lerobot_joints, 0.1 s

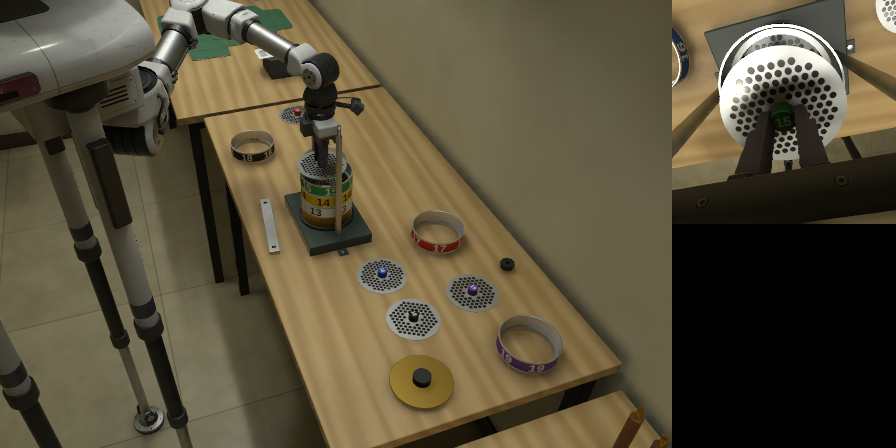R joints -43 108 90 124 75 80 -59, 613 -137 198, 0 0 -100, -35 -94 0, 20. Torso joints 663. Base. Camera -151 -1093 1034, 49 58 -65, 76 -65 0
{"j1.pos": -42.7, "j2.pos": 107.8, "j3.pos": 90.1, "j4.pos": 123.6, "j5.pos": 74.8, "j6.pos": 80.3, "j7.pos": -59.0, "grip.pos": 19, "t1.pos": 663.3, "forward.pos": 0.0, "left.pos": 0.0, "turn_left.pos": 0.0}

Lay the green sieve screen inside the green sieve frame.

{"j1.pos": -41.7, "j2.pos": 107.4, "j3.pos": 90.9, "j4.pos": 122.0, "j5.pos": 75.6, "j6.pos": 80.0, "j7.pos": -58.4, "grip.pos": 0, "t1.pos": 663.5, "forward.pos": -0.3, "left.pos": -0.1, "turn_left.pos": 0.0}
